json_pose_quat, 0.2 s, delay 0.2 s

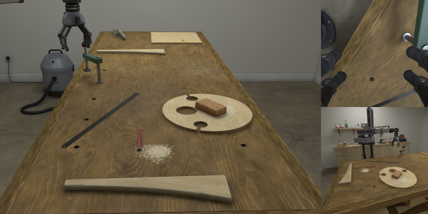R 18 707 194, -1 0 -100, 17 99 0, 84, tips 18 -50 146, 18 50 147, -18 50 147, -18 -50 147. Camera 1294 -129 559, -62 67 -41, 74 68 1
{"arm": {"position": [0.018, 0.707, 0.194], "rotation": [0.005, -0.083, -0.996, 0.000], "gripper": 0.084, "thumb": [0.018, -0.050, 0.146], "index": [0.018, 0.050, 0.147], "middle": [-0.018, 0.050, 0.147], "ring": [-0.018, -0.050, 0.147]}}

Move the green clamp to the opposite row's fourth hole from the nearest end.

{"arm": {"position": [0.022, 0.689, 0.194], "rotation": [0.001, -0.084, -0.997, 0.000], "thumb": [0.018, -0.051, 0.146], "ring": [-0.018, -0.049, 0.147]}}
